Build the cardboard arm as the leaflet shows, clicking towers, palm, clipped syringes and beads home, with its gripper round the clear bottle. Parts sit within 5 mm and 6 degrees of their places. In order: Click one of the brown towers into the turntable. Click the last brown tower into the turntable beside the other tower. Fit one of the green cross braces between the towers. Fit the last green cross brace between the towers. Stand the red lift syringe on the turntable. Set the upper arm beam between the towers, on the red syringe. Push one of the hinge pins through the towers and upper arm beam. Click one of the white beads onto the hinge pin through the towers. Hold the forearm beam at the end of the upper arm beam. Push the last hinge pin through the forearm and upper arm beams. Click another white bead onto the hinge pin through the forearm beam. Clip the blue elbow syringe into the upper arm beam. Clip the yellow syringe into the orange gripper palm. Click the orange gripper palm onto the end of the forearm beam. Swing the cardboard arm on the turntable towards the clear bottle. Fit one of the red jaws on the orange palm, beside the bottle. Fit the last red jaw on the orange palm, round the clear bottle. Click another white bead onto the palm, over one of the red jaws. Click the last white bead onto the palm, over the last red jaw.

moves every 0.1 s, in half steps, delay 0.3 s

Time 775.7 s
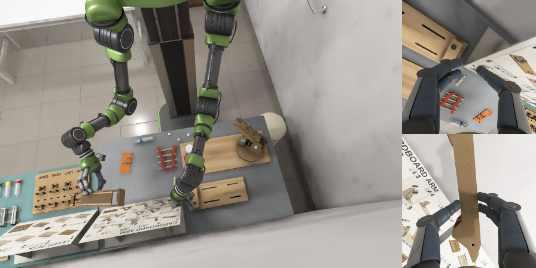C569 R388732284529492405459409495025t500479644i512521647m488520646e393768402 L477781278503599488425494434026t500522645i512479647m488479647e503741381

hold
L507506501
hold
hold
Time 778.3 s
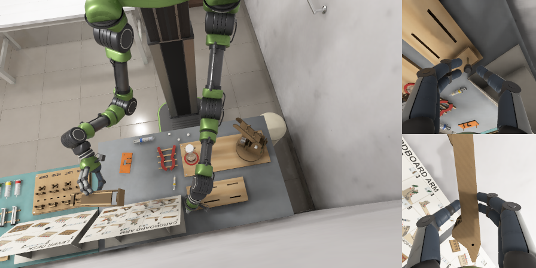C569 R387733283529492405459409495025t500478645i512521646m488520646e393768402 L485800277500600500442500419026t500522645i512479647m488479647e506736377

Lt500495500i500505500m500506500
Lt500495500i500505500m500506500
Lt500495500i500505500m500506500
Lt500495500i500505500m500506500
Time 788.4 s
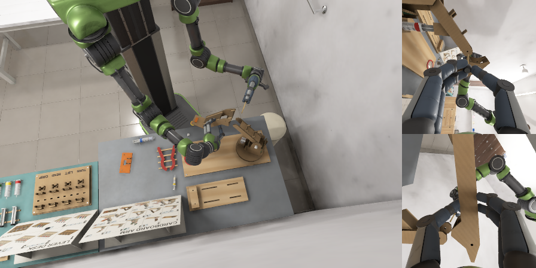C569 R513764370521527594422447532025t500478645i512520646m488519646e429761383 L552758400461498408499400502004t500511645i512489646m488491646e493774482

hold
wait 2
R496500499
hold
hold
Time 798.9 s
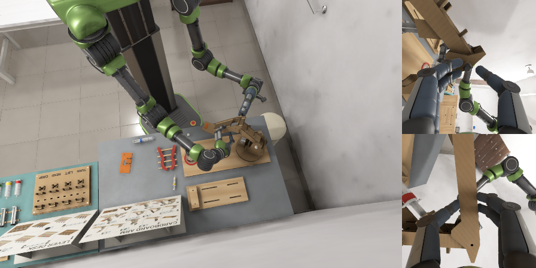C569 R526775365522528593423447534025t500478645i512520646m488519646e437755378 L546758382457500410498400500023t500521645i512480646m488480646e496773477

L497528500
L494518492
L492508488
L491502486
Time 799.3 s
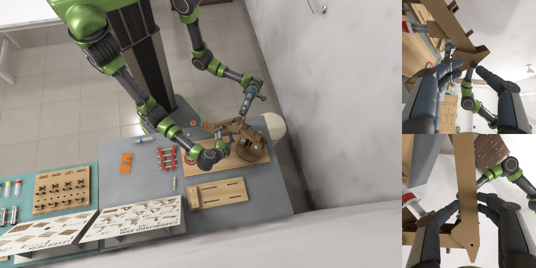C569 R527775365522528593423447534025t500478645i512520646m488519646e437755378 L547763385457500410499400500024t500521645i512480646m488480646e496773478

L492500490
L494498495
hold
hold
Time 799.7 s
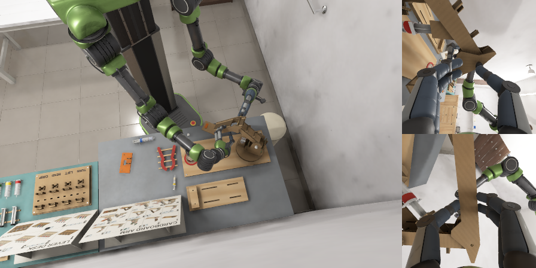C569 R527775365522528593423447534025t500478645i512520646m488519646e437755378 L547764383457500410499400500023t500521645i512480646m488480646e497773477

L497498500
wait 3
L497498497
L495498493
L492498490
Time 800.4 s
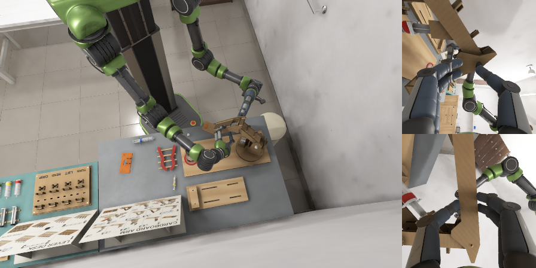C569 R527775365522528593423447534025t500478645i512520646m488519646e437755378 L546764382457500410499400500023t500521645i512480646m488480646e497773477

L492498490
hold
hold
hold
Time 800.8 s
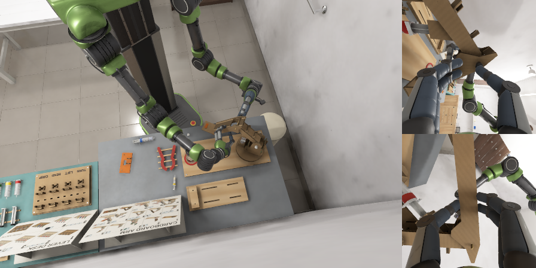C569 R527775365522528593423447534025t500478645i512520646m488519646e437755378 L546764381457500410498400500023t500521645i512480646m488480646e497773477

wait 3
Rt500530486
hold
hold
L505498518t500507500i500493500m500493500
L516498530504502498500
L532494527518506492500
L546490509535510483500
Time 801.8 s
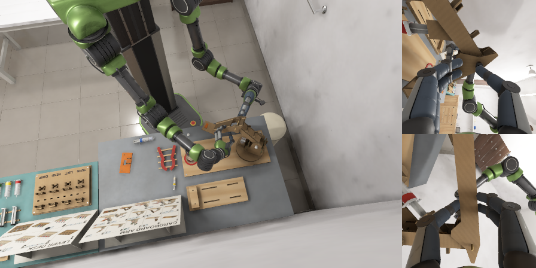C569 R527775365522528593423447534025t500478645i512521646m488519646e437755378 L546764381457500410499400500024t500521645i512480646m488480646e497773477

L554484497547512475500
L552478490554514471500
L546474485558514466500
L540474480559512465500
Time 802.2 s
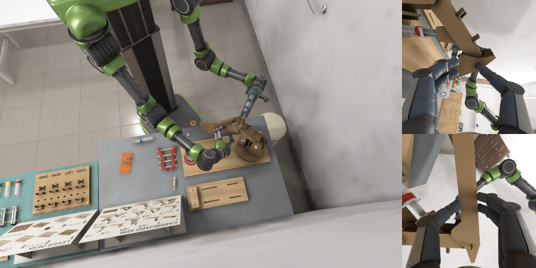C569 R526775365522528593423447534025t500478645i512521646m488519646e437755378 L552763384453518413490402485037t500528645i512473646m488473646e503771475

L533480470559510465500
L529484459559506465500
L526490445558500463500
L524496435558496463500
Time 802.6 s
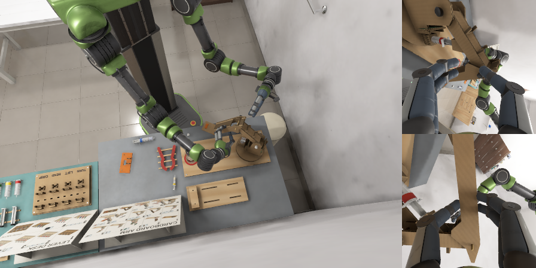C569 R527775365522528593423447534025t500478645i512521646m488519646e437755378 L560760381454554430470416455037t500528645i512473646m488473646e517766468

L523504427558492463500
L525510422558488463500
L522518423558484463500
L518524424558482463500
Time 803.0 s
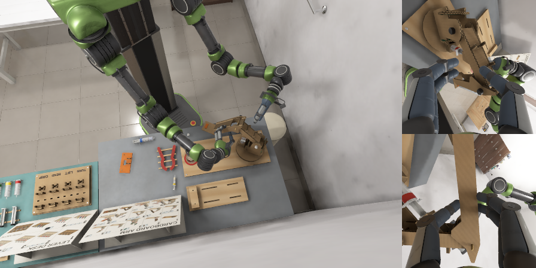C569 R527775365522528593423447534025t500478645i512521646m488519646e437755378 L565761371469583454456444430037t500528645i512473646m488473646e525757455

L509530427558482466500
L501532433555482469500
L496524453540488477500
hold
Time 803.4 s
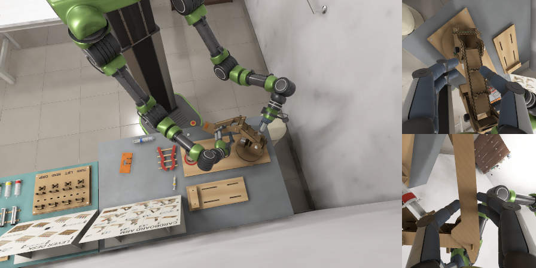C569 R527775365522528593423447534025t500478645i512521646m488519646e437755378 L570765358490598484456481413037t500528645i512473646m488473646e527748440

hold
hold
hold
hold
